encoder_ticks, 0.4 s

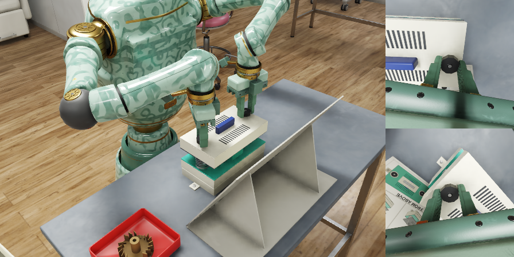R joints 92 40 -73 108 -139 127 146, 483 -174 957, 1 1 -100, -82 57 0, 30. L joints 121 11 -110 92 -96 88 -142, 485 10 957, 0 0 -100, 20 98 0, 29. Torso joints 258. Base. Camera 1017 -724 1536, -59 57 -58, 71 70 -3
3099,2507,1212,3281,471,3499,3706,30,3426,2172,799,3096,952,3053,429,29,258,0,0,2048

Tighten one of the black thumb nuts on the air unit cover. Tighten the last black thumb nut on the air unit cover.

3098,2507,1212,3281,470,3498,3706,45,3427,2171,799,3095,952,3054,429,42,258,0,0,2048
